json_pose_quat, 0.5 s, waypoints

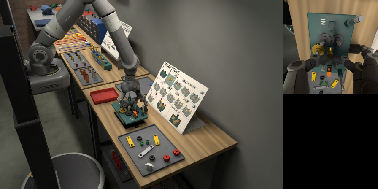R 464 -199 99, -3 0 -100, 100 1 -3, 6, tips 0 -17 158, 30 95 177, 0 12 160, -30 95 176. Base. Camera -6 -1231 863, 40 75 -52, 89 -47 1
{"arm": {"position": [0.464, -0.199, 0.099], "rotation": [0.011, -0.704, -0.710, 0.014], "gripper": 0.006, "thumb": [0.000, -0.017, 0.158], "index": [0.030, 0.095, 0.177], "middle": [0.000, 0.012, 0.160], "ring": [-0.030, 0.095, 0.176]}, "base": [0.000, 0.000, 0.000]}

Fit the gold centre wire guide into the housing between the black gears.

{"arm": {"position": [0.463, -0.201, 0.093], "rotation": [0.010, -0.704, -0.710, 0.014], "gripper": 0.000, "thumb": [0.000, -0.009, 0.154], "middle": [0.000, -0.001, 0.153]}, "base": [0.000, 0.000, -0.001]}
